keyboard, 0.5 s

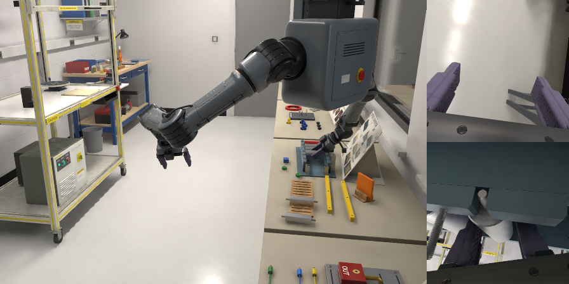R 546 761 2122, -63 71 32, -16 29 -94, 45. L -153 615 1595, 22 85 48, 97 -16 -15, 94. Base. Camera 1657, 0 31 95, 100 0 0

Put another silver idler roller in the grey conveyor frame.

R> d2 r31 s15 e1 x2
